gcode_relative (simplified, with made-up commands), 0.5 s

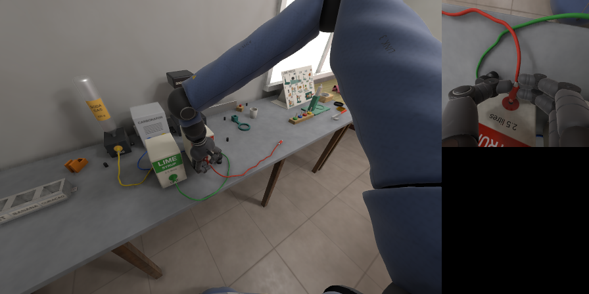R 626 9 47, 21 -16 -96, -55 79 -25, 7, tips 0 -16 158, 15 14 160, -15 14 161. Base. Head -5 40. Camera 141 -9 567, 76 -6 -65, -8 -100 0

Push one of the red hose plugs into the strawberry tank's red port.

G91 G1 X8.4 Y4.3 Z-0.4 A0.0 B0.0 C0.0 S0.0
